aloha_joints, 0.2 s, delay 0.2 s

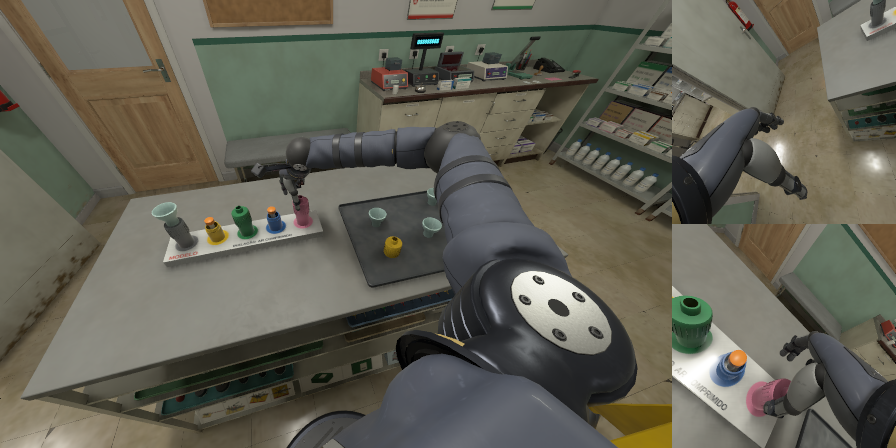R joints 93 54 -103 90 59 -58 62, 645 -328 118, 0 0 -100, 97 -24 0, 74, tips 15 -2 124, 24 87 126, 6 86 126, -10 40 66, -21 39 59. L joints -30 68 73 118 85 -98 7, 348 506 296, 0 0 -100, -100 0 0, 96, tips 15 12 123, 21 -106 124, 4 -106 125, -13 -107 122, -28 -104 102. Torso joints 725. Base. Head -41 45. Camera 111 -53 579, 54 -46 -70, -65 -76 0
[-0.518, 1.195, 1.272, 2.055, 1.479, -1.711, 0.124, 1.00, 0.015, 0.012, 0.123, 0.021, -0.106, 0.124, 0.004, -0.106, 0.125, -0.013, -0.107, 0.122, -0.028, -0.104, 0.102, 1.616, 0.934, -1.797, 1.562, 1.026, -1.009, 1.085, 0.77, 0.015, -0.002, 0.124, 0.024, 0.087, 0.126, 0.006, 0.086, 0.126, -0.010, 0.040, 0.066, -0.021, 0.039, 0.059, 0.725, 0.000, 0.000, 0.000, -0.708, 0.781]

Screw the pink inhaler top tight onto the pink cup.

[-0.518, 1.197, 1.269, 2.062, 1.479, -1.710, 0.133, 1.00, 0.015, 0.012, 0.123, 0.021, -0.106, 0.124, 0.004, -0.106, 0.125, -0.013, -0.107, 0.122, -0.028, -0.104, 0.102, 1.595, 0.905, -1.775, 1.417, 1.146, -0.898, 0.830, 0.64, 0.017, 0.011, 0.124, 0.024, 0.087, 0.126, 0.006, 0.087, 0.126, -0.010, 0.040, 0.066, -0.021, 0.039, 0.059, 0.725, 0.000, 0.000, 0.001, -0.708, 0.781]
